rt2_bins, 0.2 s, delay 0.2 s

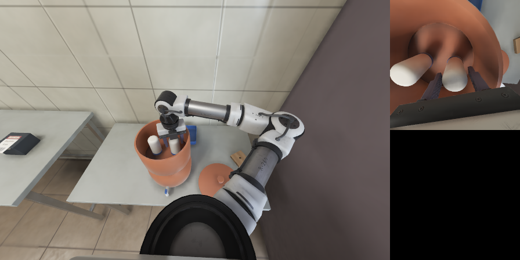R 607 113 292, 0 1 -100, 33 -95 0, 60. Base. Head 2 48. Camera 249 3 781, 67 3 -74, 4 -100 0

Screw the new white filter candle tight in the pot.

0 128 128 128 128 128 128 208 128 128 128 128 128
